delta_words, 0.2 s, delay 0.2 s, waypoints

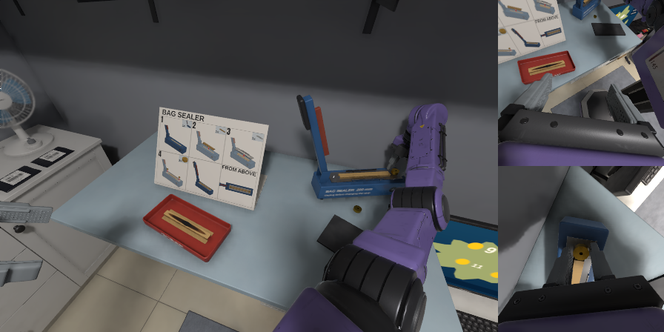R 539 512 577, 1 100 0, 42 0 -91, 33. L -315 284 165, 69 62 37, 50 -3 -87, 94. Base. Camera 1451, 0 65 76, 100 0 0

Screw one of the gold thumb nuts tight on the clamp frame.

R down 1 near 1 cw 30 close 17 L right 0 B500500500
